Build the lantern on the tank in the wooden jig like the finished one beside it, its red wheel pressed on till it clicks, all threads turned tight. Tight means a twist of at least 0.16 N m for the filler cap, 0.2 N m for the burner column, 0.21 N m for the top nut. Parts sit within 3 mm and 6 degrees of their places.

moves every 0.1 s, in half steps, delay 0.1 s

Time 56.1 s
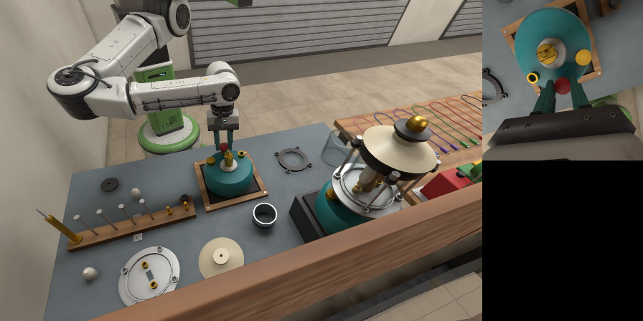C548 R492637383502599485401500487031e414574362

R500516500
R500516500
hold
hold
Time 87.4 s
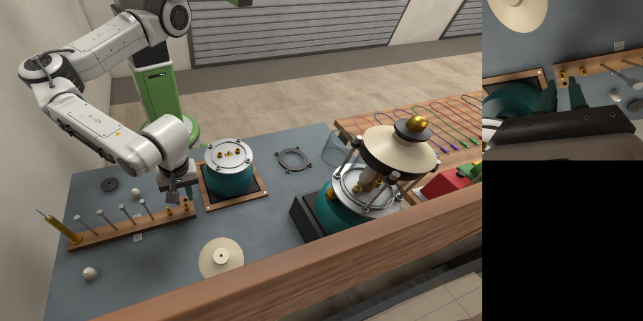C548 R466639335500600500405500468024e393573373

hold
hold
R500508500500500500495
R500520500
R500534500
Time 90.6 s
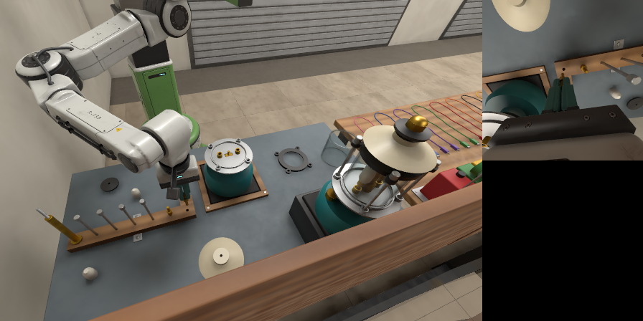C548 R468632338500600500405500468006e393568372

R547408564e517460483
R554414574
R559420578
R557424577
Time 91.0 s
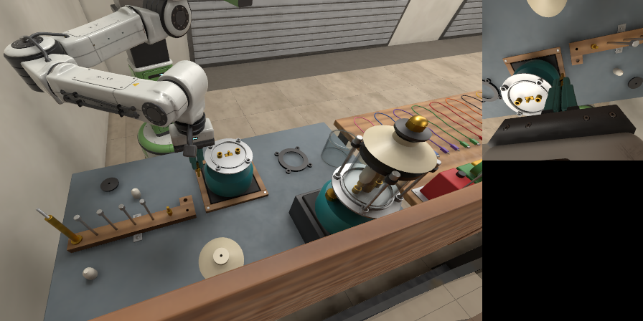C548 R479614352500600500405500468006e398559368

R550436567
R542452557
R533482544
R523508531
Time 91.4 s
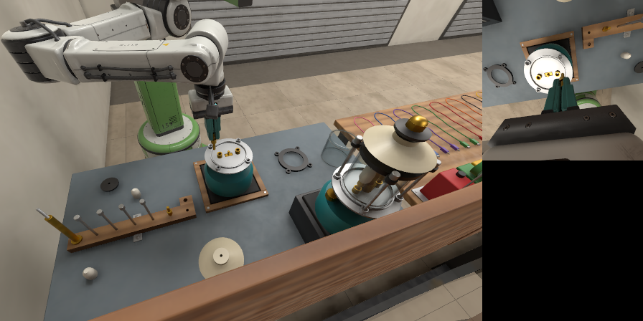C548 R488604365500600500405500468006e406553364

R512522517
R506522507
R502514501
R500506500
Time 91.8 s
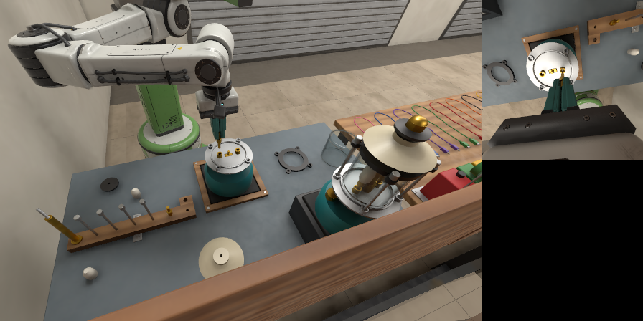C548 R489608367500600500405500468006e407555363

hold
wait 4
R500508500
R500518500
R499524502
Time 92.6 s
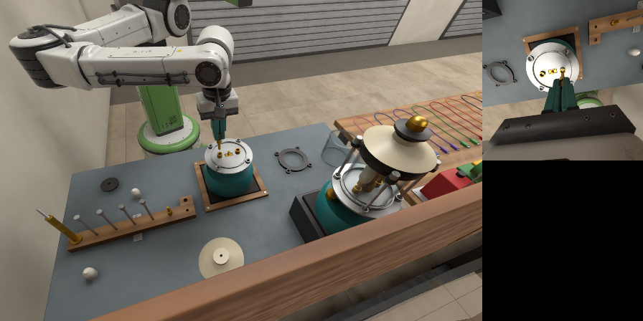C548 R489609367500600500405500468006e407557363

R499522502
R500522500
R500522500
R500520500
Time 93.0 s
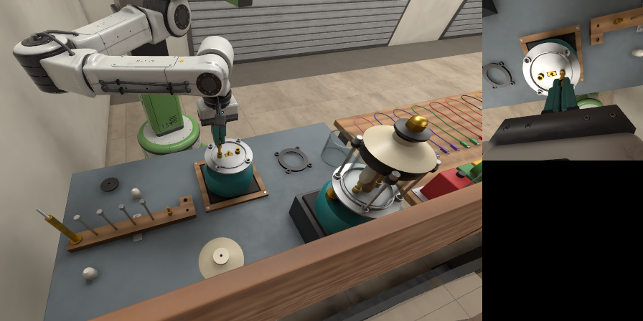C548 R489614367500600500405500468006e407559363

R500516500
R500508500
hold
hold
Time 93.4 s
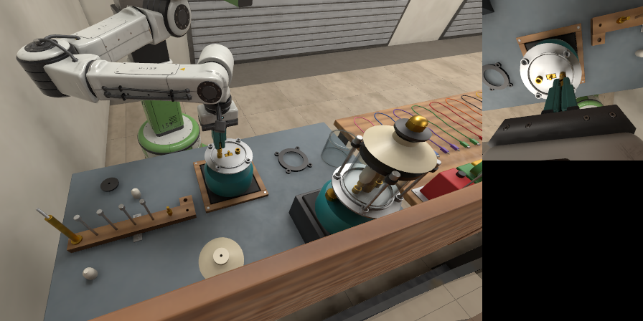C548 R489617367500600500405500468006e407560363

R500500500500500500511
hold
hold
hold
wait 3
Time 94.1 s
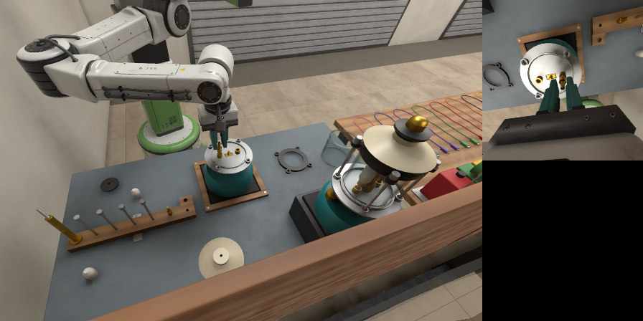C548 R489617367500600500405500468017e407560363

hold
hold
hold
hold
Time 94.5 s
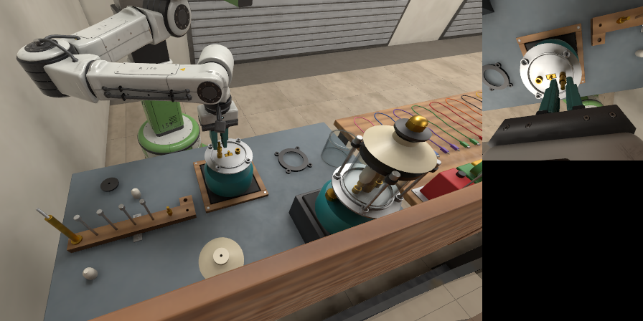C548 R489617367500600500405500468017e407560363

hold
hold
R499484502
R498468499500502500507
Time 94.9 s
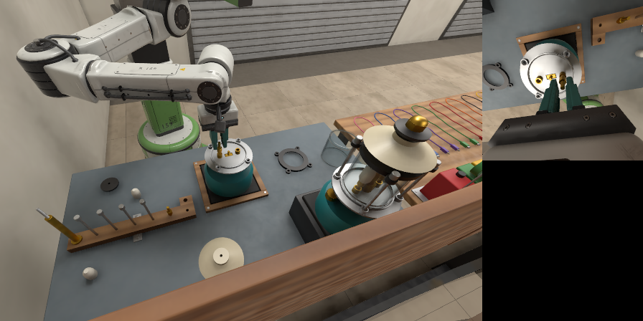C548 R489617367500600500405500468017e407560363

R493454492500506500500
R483456483500514500500e484482506
R467482467500528500500
R448516450500542500500
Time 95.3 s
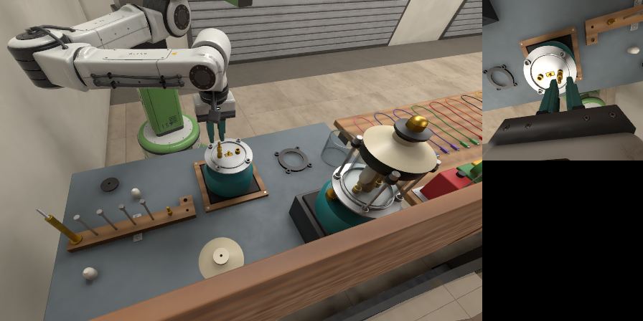C548 R486609363500600500402500478023e403556365

R432540433500556500500
R422552422500566500500
R415558416500572500500
R415560416500572500500
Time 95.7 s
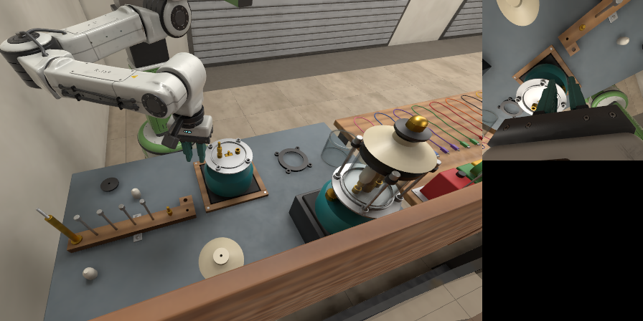C548 R470619348500600501403500523024e392562373

R420558421499566502500
R429556430499560502500
R448558450497544501500e488538516
R468562470498526499500
